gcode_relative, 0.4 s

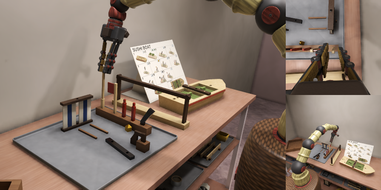R 815 -66 224, 4 30 -95, 99 -14 0, 25. Camera 133 919 562, 42 -84 -35, -88 -47 8

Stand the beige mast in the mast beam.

G91 G1 X-0.3 Y-0.1 Z-16.5 A0.4 B-0.2 C0.0 S25.1
